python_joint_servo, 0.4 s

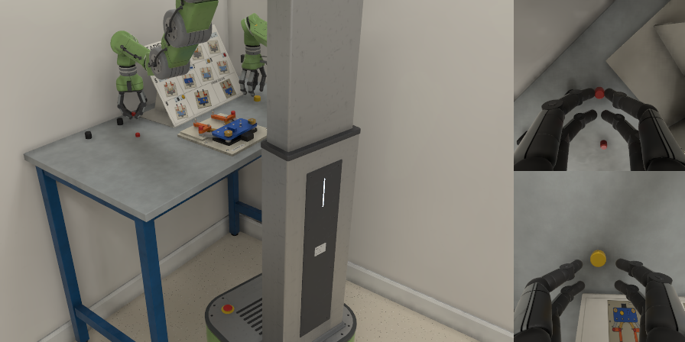R joints 12 -5 54 44 143 113 21, 515 -291 43, 0 0 -100, -34 94 0, 48, tips 18 -32 147, 18 32 147, -18 31 146, -18 -31 147. L joints -1 35 -3 62 142 115 -155, 605 188 38, 0 0 -100, -47 -88 0, 12, tips 19 14 147, 18 -14 147, -18 -10 146, -18 11 146. Torso joints 832. Base. Camera -1074 956 776, 69 -55 -48, -62 -78 -1
right.servo_j([0.215, -0.090, 0.938, 0.772, 2.495, 1.975, 0.364])
right.gripper.move(0.048)
right.move_thumb(0.018, -0.032, 0.147)
right.move_index(0.018, 0.032, 0.147)
right.move_middle(-0.018, 0.031, 0.146)
right.move_ring(-0.018, -0.031, 0.147)
left.servo_j([-0.019, 0.605, -0.053, 1.089, 2.476, 2.004, -2.705])
left.gripper.move(0.012)
left.move_thumb(0.019, 0.014, 0.147)
left.move_index(0.018, -0.014, 0.147)
left.move_middle(-0.018, -0.010, 0.146)
left.move_ring(-0.018, 0.011, 0.146)
torso.move(0.832)
base.move(0.000, 0.000, 0.000)

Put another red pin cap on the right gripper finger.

right.move_index(0.018, 0.033, 0.147)
right.move_middle(-0.018, 0.031, 0.147)
left.servo_j([-0.019, 0.600, -0.037, 1.104, 2.452, 2.047, -2.728])
left.gripper.move(0.000)
left.move_thumb(0.019, 0.011, 0.146)
left.move_index(0.018, -0.009, 0.146)
